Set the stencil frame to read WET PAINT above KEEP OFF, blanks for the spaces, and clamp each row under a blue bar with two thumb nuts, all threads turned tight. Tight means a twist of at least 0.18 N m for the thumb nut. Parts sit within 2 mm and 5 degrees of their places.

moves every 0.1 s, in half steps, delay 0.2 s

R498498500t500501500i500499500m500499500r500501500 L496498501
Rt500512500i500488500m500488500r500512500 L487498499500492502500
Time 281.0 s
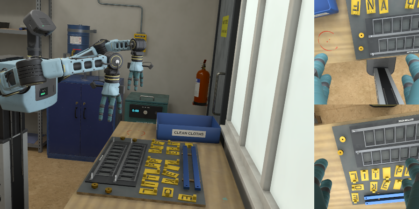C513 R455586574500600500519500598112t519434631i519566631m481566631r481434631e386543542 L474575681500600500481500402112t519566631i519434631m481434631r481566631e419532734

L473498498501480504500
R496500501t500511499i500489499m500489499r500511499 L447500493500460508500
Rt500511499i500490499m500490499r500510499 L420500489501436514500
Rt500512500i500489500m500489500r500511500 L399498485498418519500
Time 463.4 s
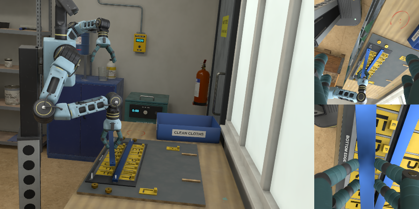C513 R452636616500600500599500512017t519483630i519517631m481517630r481484631e380593590 L423549737509594467596501529112t519566631i519434631m481434631r481566631e362511806

B516517458
B512513468
B508509477
B505505487
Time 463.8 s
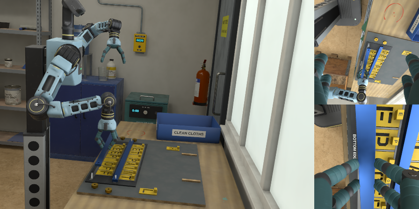C513 R446636615500600500600500497017t519483630i519517631m481517630r481484631e372593599 L437549738504594466599500514112t519566631i519434631m481434631r481566631e387511815

R495496497
hold
hold
hold
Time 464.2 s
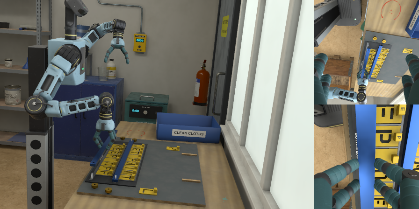C513 R445636614500600500600500492017t519483630i519517631m481517630r481484631e370593602 L441549738503594466600500509112t519566631i519434631m481434631r481566631e395511817

hold
R497500503
R493504506
R491520506
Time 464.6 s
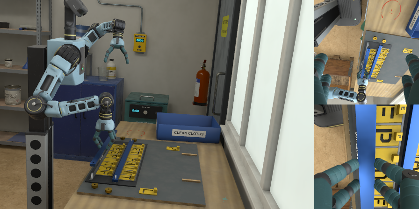C513 R445636613500600500600500492017t519483630i519517631m481517630r481484631e370593602 L440548737503594466600500510112t519566631i519434631m481434631r481566631e394511817

R489534506
R491532504
R495518503
hold
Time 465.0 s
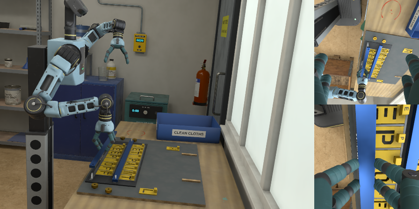C513 R444639614500600500600500492017t519483630i519517631m481517630r481484631e369593602 L440548737503594466600500509112t519566631i519434631m481434631r481566631e394511817

hold
hold
R498500500502500500500
R498502500
R498504500504500499500
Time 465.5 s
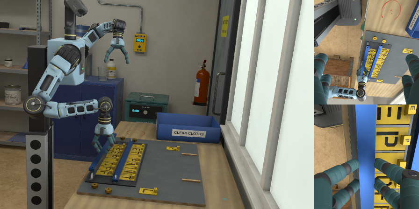C513 R443642614500600500600500492017t519483630i519517631m481517630r481484631e368593603 L441549737503594466600500509112t519566631i519434631m481434631r481566631e394511817

R498504500
R498504500
R498506500
R498506500
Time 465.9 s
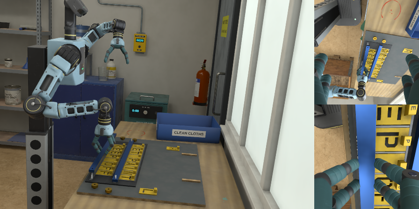C513 R444643615500600501600500492017t519483630i519517631m481517630r481484631e368593603 L440549737503594466600500509112t519566631i519434631m481434631r481566631e394511817

R498506500
R498506500
R498506500
hold
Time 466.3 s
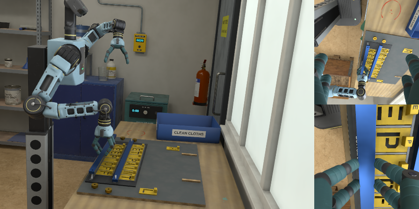C513 R444644615500600501600500492017t519483630i519517631m481517630r481484631e368593603 L440549737503594466600500509112t519566631i519434631m481434631r481566631e394511817

hold
hold
Rt500520492m500466480r500534480
hold
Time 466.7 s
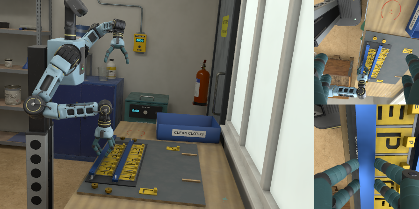C513 R444646615500600501600500492017t519483630i519517631m481517630r481484631e368593604 L440549737503594466600500509112t519566631i519434631m481434631r481566631e394511817

hold
R498504498
R496512499500502500500
R496520501
R496522501
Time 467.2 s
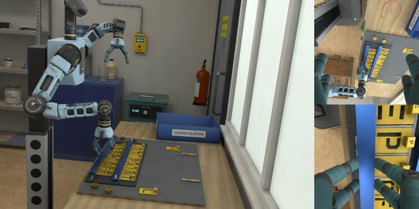C513 R444646614500600501600500492017t519483630i519517631m481517630r481484631e368593604 L440549737503594466600500509112t519566631i519434631m481434631r481566631e394511817

R498520500
R498516500
hold
hold
